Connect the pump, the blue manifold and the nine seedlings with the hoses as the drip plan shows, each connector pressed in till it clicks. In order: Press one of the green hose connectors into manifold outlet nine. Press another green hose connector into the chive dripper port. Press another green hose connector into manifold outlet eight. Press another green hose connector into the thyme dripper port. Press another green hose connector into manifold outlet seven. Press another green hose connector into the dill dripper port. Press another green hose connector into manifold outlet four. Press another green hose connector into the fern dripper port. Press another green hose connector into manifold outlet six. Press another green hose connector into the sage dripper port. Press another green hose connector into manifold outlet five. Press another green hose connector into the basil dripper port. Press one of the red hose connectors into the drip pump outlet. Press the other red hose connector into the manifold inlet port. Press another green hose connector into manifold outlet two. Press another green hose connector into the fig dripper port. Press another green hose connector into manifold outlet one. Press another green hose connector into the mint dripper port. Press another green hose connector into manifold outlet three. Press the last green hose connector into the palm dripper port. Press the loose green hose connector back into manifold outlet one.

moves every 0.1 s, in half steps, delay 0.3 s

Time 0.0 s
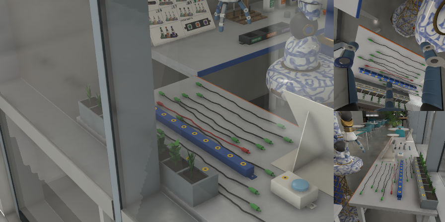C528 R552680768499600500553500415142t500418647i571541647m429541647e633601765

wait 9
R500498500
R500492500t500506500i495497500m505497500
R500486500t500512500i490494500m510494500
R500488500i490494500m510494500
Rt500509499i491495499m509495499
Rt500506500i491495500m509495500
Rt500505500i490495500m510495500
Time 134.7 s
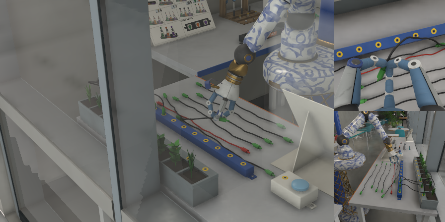C528 R530734664458590487510519598001t500485633i503500634m493504635e603614696

R457500498502466578500e478586428
R453508496490480579500e472626412
R456516500483490571500e469646420
R469528501484496548500e473628444
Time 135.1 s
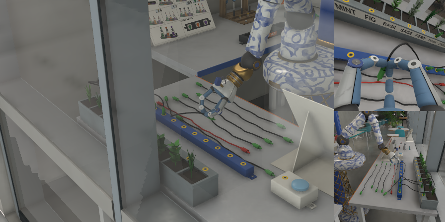C528 R518729664427559466460504592001t500485633i503500634m494504634e591616699

R481532502491498524500t500511493e481588469
R490522502495500511500t500510493i486494488m514492488
Rt500508495i488495491m512493491
Rt500506497i491497494m509495494
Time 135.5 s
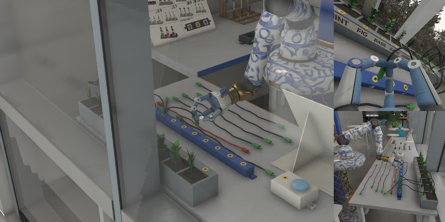C528 R510730663413518455453490588001t500485633i503499634m494503634e585640685

hold
Rt500506496m509495493
hold
hold
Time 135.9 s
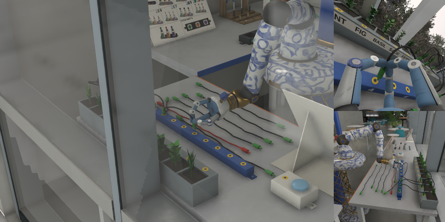C528 R508733664412513455453490588001t500485634i503499634m493503634e584646683

R498502504491502496500
R497506505482504492500
R498508508478504490500
R498508508480504491500
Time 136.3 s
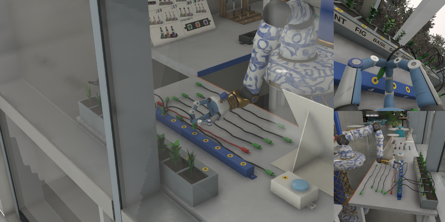C528 R508733664412513455453490588001t500485634i503500634m493504635e584646683

R497510503487502494500
R493512501495500497500
R492514498
R492512498
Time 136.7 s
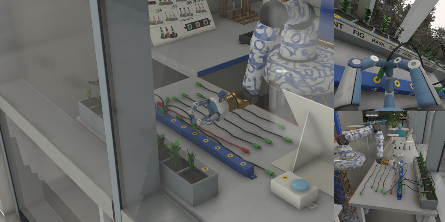C528 R508734665411513455455503589001t500485634i503500634m493504635e581647685

R494510499
R496510500
R501508503t500507496i490497493m510494493
R508506506t500508495i489496491m511494491
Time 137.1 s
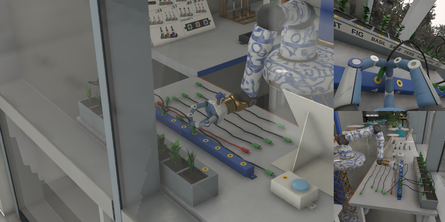C528 R507737665411512455456508589001t500485634i503500634m493504635e579650685

R516504508t500507495i490496492m511494492
R519504507t500505496i492498494m508495494
R517504506
R511506505
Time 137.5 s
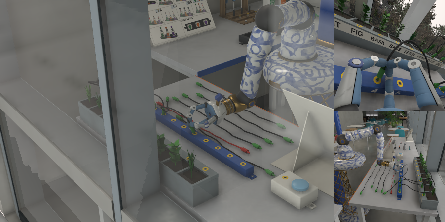C528 R506738665411512455456508589001t500485634i503500634m493504635e578651685

hold
hold
hold
hold
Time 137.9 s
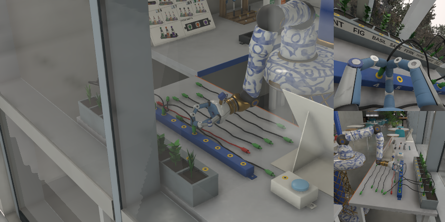C528 R509738666411512455456508589001t500485634i503500634m493504635e579650685

hold
R502504496531496514500e528508482
R501504494560492528500
R502504490574490536500
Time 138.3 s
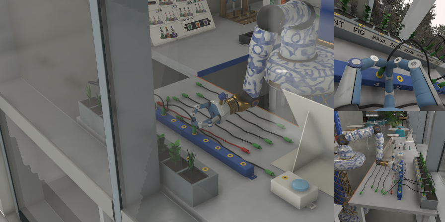C528 R509738666411512455456508589001t500485634i503500634m493504635e579651685

R502504492570490535500t500506497i491497494m509495494
R500506496547494522500t500506496i490496493m509494493
R500506500t500507496i489495492m510494492
Ri488495491m511493491
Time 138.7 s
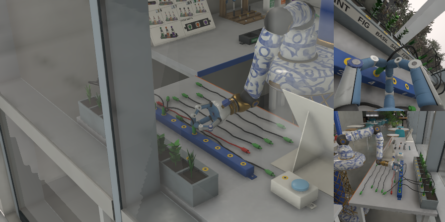C528 R509738665412512455453472584002t500485633i504500634m493504635e586652680

Rt500507495i488494490
Rt500508495i487494490m512492490
Rt500508494i486493489m513492489
R500506504t500509494
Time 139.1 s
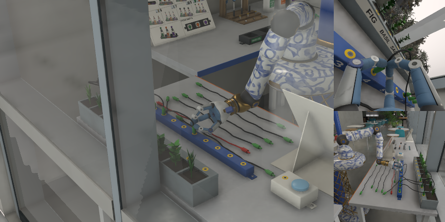C528 R509738664412513455455451575001t500486633i504501634m494504635e590654678

R503504508i485493488m514492488
R505504513t500510493i484492487m515491487
R504508511
R501512507t500507495i487494491m512493491
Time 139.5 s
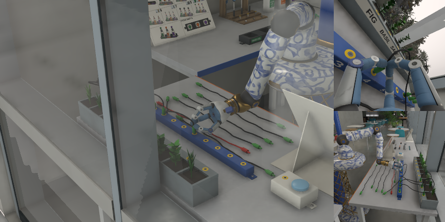C528 R509738664412513455455451575001t500486633i504501634m494504635e590654678

R500518504t500504497i491496494m508495494
R500522504i491497494e503522495
R501522503m508495494
R501518503t500505496i491495493m508495493
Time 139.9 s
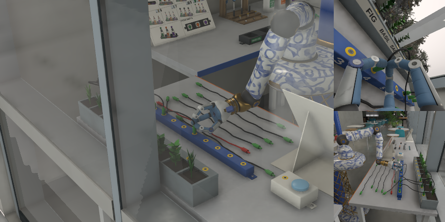C528 R510738665411512455455452575001t500486633i504501634m494504635e590654678

R501516503i491495494m507495494
hold
hold
Ri490494493m508495493
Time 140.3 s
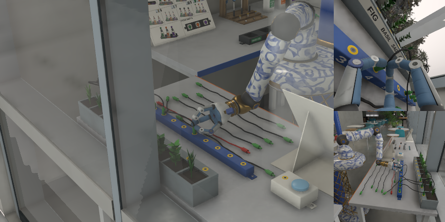C528 R510740665411512455455452575001t500485634i504502634m495504635e590656678

Rt500506496i489494493m509494493
Ri488493492m510494492
R500510504i490494493m509495493
R500502504t500502497i497498495m502498495
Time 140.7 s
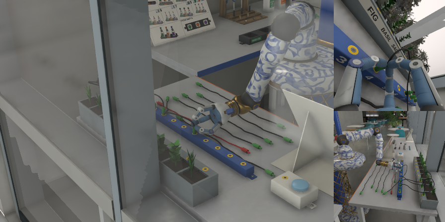C528 R510740665411512455455452575002t500486634i505503635m494504635e590656678

R500496504t500502498i503502497m498501497
R501492503t500496498i511506498m491505498
R501490503502500501500t500491498i517509499m487508499
Rt500487499i520510499m487508500
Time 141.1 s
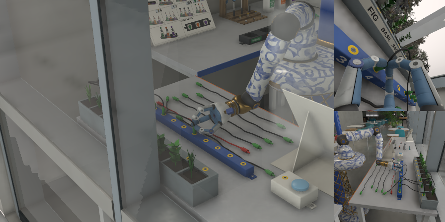C528 R510740665411513455455452575002t500485634i505503634m494504635e590656678

Rt500491500i512507500m491506500
Rt500497500i504502501
hold
Ri498499501
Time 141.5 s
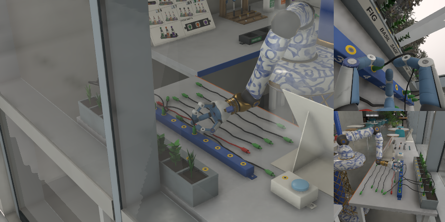C528 R510738666411513455455451575027t500477633i519511632m483510632e591654678

Rt500501500
R505498503
R516494508
R530490516
R546488524
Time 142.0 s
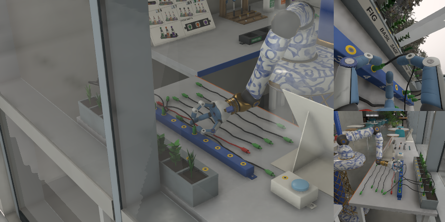C528 R510738666411513455455451575036t500474633i523513633m478513632e591654678

R561488530
R572486535e533494491
R550476541510502493500e530462501
R499456546532506479500
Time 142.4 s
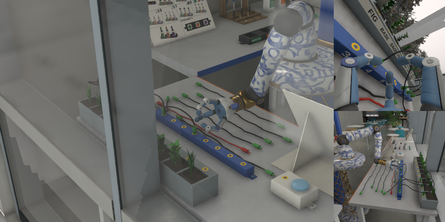C528 R515737668411513455455451575035t500474633i522513633m478513632e593652678

R454444556549506465500
R440448573558500456500
R441456590558494450500
R444460602556490445500
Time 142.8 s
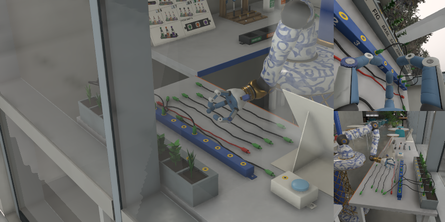C528 R525732677412523458453447570035t500474633i522513633m478513632e598641679

R453464597547488451500
R464470574531490466500
R476478548518492475500
R480484535512492479500
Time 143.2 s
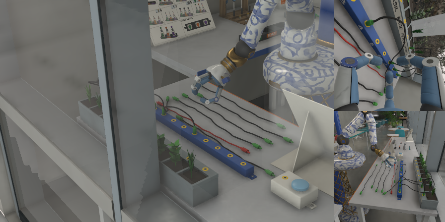C528 R514724692424559471436441548035t500474633i522513633m478513632e593610704

R482488534511492481500
R480488533510494483500
R480488533510494483500
R479488536509490480500
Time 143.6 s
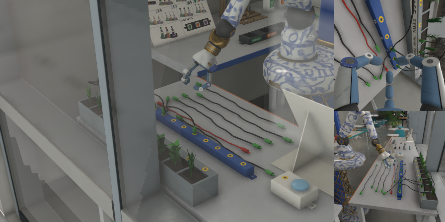C528 R507719707444581482419450530035t500474633i522513633m478513632e588600725

R477488540507488479500
R477488540504488478500
R479490536504490478500
R479490536504490478500e472524555
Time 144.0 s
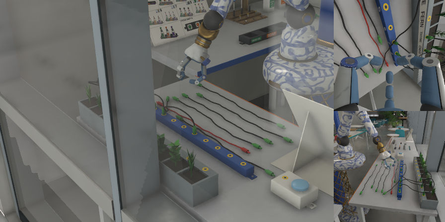C528 R504717714455588486412459522035t500474633i522513633m478513632e580599745

R475498544503486475500
R463522566502476463500
R449552587498470457500
R449580587496470465500
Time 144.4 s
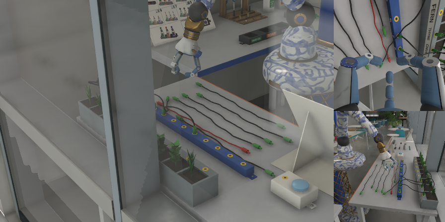C528 R499714723470595487405472514035t500474633i522513633m478513632e573603762

R461598575496476480500
R476606557498484495500
R485604542499490502500
R494580522e480548515
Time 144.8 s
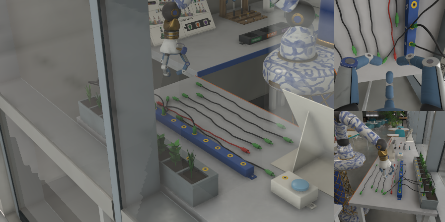C528 R491724739498599483400497495035t500474633i522513633m478513632e558621777

R500550509
R502522501
hold
hold
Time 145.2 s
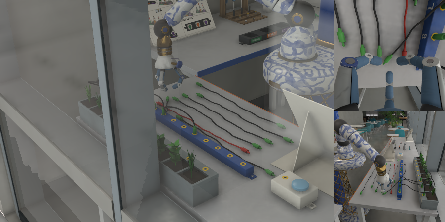C528 R488742748503598481401500487035t500474633i522513633m478513632e550636782

hold
R487520485502522501500t500501500i499499500m501499500
R476540471502540501500i498499499
R479546473500532500500t500504498i494496497m505496497
